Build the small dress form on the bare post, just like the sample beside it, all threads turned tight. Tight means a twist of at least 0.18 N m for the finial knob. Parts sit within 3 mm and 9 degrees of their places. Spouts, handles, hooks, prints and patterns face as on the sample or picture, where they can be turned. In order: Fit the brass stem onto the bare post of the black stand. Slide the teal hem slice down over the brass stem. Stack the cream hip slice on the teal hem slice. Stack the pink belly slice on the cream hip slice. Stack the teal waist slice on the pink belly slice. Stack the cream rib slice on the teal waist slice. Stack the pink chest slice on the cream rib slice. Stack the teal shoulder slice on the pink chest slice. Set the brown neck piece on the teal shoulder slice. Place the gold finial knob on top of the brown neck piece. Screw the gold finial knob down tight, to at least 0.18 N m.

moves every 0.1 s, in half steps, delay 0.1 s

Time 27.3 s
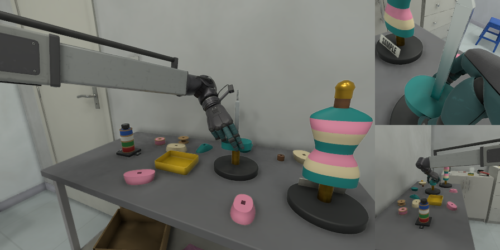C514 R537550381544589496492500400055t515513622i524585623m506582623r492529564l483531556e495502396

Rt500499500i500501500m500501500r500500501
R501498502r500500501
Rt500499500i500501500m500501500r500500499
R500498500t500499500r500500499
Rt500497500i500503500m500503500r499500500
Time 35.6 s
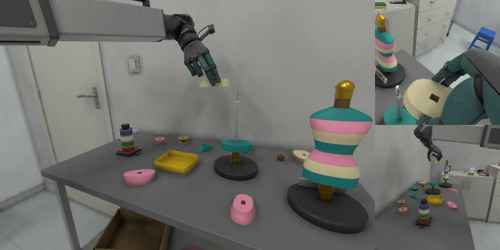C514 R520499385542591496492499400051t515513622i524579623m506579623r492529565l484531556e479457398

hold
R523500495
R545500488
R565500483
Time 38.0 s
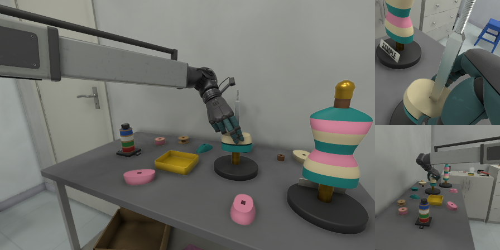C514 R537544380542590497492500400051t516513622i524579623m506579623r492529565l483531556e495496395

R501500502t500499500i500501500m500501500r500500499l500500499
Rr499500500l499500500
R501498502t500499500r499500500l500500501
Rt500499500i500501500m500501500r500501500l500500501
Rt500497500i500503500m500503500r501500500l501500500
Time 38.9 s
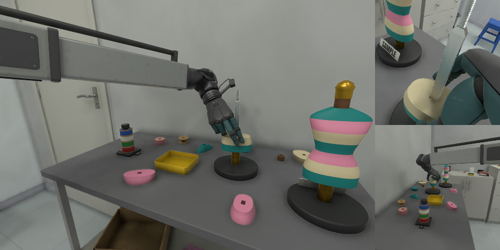C514 R537544381542591497492500400065t515507623i524587623m506588623r491530570l483531561e495496395

R500498500r500501503l500500506
Rt500501500r500501503l500500505
Rr500501503
R500500500r500501503
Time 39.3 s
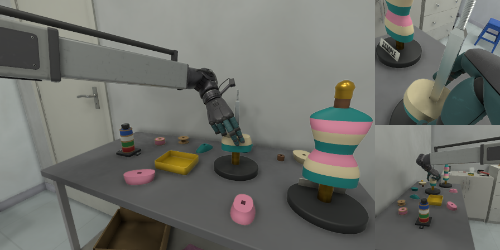C514 R537543380542591497492500400064t515508622i524587623m506588623r491531577l482531568e495495395

Rr500500502l500501502
Rl500501502
R491492501l500501502
R473480503l500501502
R455464504
R444454502500498500500
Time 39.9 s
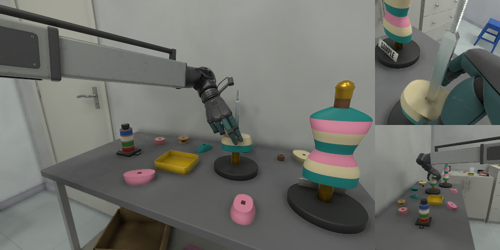C514 R533541381542591497492500400064t515508622i524587623m506588623r491531578l482532570e490492395

R451458493498488501500m500499500
R469472477498474501500
R487486464500466500500
R493496455500462500500
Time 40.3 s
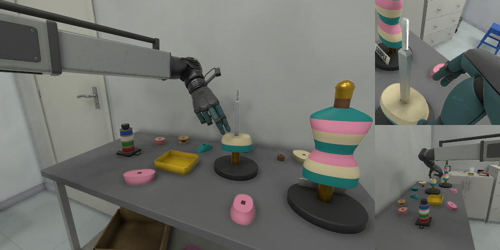C514 R525533378542591502505500400064t515508622i524587623m506587623r491531578l482532570e479486387

R496502453500462500500
R499508449500462500500
R501514445500462500500
R502520442500460500500
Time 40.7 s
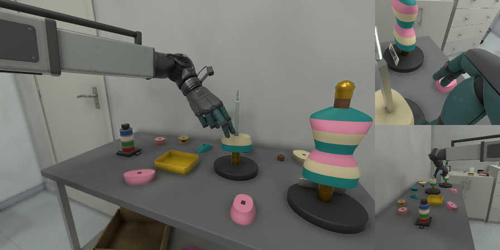C514 R524534368540591513532500405064t515508622i524587623m506587623r491531578l482532570e472487369

R504526439499460498500
R506532435499462498500
R508540431500462500500
R508544426500462500500
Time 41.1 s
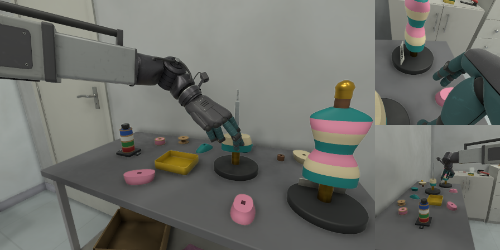C514 R525540355535591524557500418064t515508622i524587623m506587623r491531578l482532570e468492349

R509548424500462500500
R509550424500462500500
R509548428500462500500
R509540435498464501500
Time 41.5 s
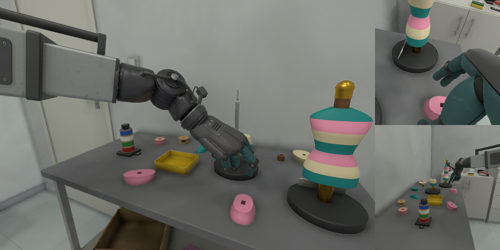C514 R526550339526591533578501437064t515508622i524587623m506587623r491531578l482532570e467500327

R507528451498468501500
R504514472500474500500
R501506487499484498500
hold
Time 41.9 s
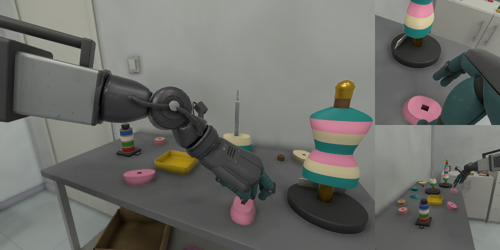C514 R527555331518591538589501455064t515508622i524587623m506587623r491531578l482532570e468504316

hold
hold
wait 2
R500502504
hold
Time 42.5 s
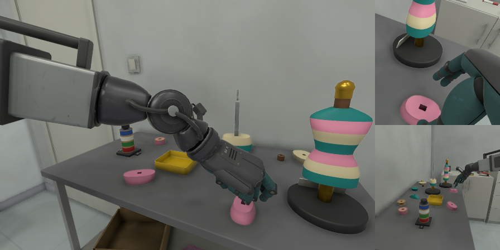C514 R527555330518591538590500456064t515508622i524587623m506587623r491531578l482532570e468504316

hold
hold
R504516510
R507532515
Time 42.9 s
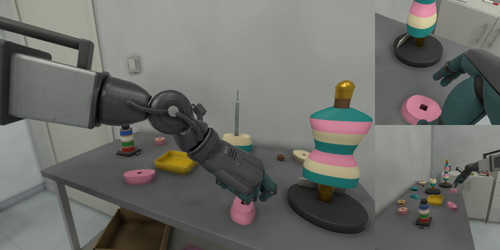C514 R527556331518591538590500456064t515508622i524587623m506587623r491531578l482532570e469505316

R508546516
R506550513t500502500i499499500m500498500
R504544510t500505500i499496500m500495500
R502530503
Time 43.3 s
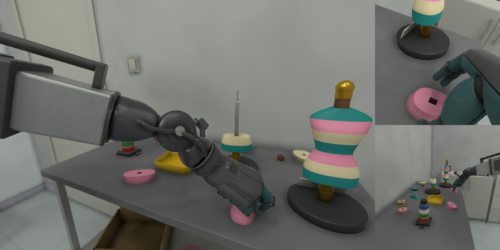C514 R529566333518591538590500456060t515510622i524585623m506585623r491531578l482532570e471513318

R501514502i500496500m500495500
Ri500497500m500494500
R499500503t500502500i500497500m500494500
Rt500502500i500497500m500494500
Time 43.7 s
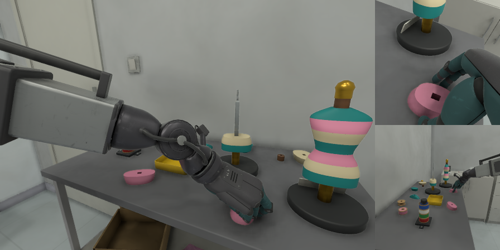C514 R529568333518591538590500456051t515513623i523581623m506578623r491531578l482532570e471514318

Rt500503500i500497500m500494500
Rt500503500i500497500m500494500
Rt500499500i500496500m500499500
Rt500499499i500495500
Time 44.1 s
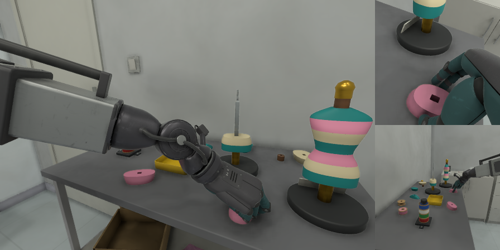C514 R529568333518591538590500456046t515514623i523577623m506574624r491531578l482532570e471514318

Ri500494500m500500499
Ri500494500
Ri500493500
Ri500497500m500499500
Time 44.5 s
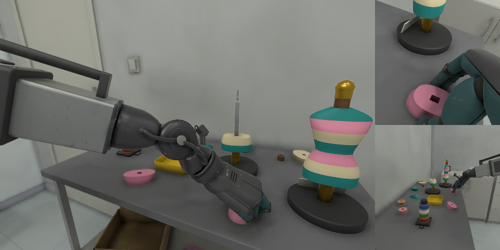C514 R529568333518591538590500456044t515513622i524571623m506574623r491531578l482532570e471514318

Rt500513499i500494499m500494499r500500498l501500499
Rt502525495i499489498m500488497r500499496l501499496
Rt503532491i498485496m499485495l502499496
Ri498484496r500499496l502499496
